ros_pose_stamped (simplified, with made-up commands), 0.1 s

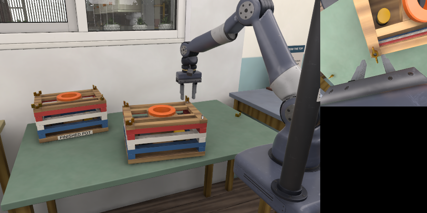R 551 158 189, 0 0 -100, 12 99 0, 46. Base. Camera -453 674 549, 88 -33 -34, -35 -94 0
pose: {position: {x: 0.5513, y: 0.1578, z: 0.1888}, orientation: {x: -0.061, y: -0.998, z: 0.000, w: 0.000}}
gripper: {position: 0.0460}
base: {forward: 0.0000, left: 0.0000, turn_left: 0.000}

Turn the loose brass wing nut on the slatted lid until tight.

pose: {position: {x: 0.5585, y: 0.1333, z: 0.1889}, orientation: {x: -0.009, y: -1.000, z: 0.000, w: 0.001}}
base: {forward: 0.0002, left: 0.0002, turn_left: 0.000}
